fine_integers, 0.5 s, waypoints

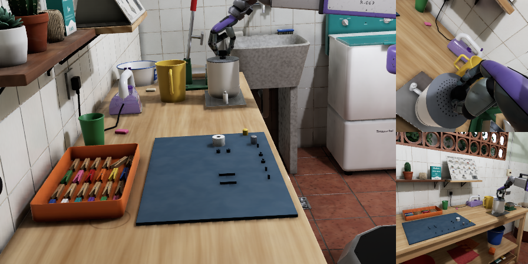R 485 -579 194, -1 0 -100, 90 -44 -1, 30, tips 15 25 121, 24 69 123, 6 70 123, -8 29 65, -17 31 57. Base. Camera 1528 1010 513, -47 -82 -32, -86 51 -6
48484,-57909,19415,-26603,-16566,176,3000,1483,2451,12145,2417,6915,12258,557,6985,12285,-778,2896,6467,-1707,3099,5671,0,0,0

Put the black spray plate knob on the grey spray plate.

48523,-57982,19579,-23058,-21273,30,2833,1492,2654,12139,2418,6986,12258,558,6991,12282,-762,2903,6340,-1631,3112,5745,-21,-14,0
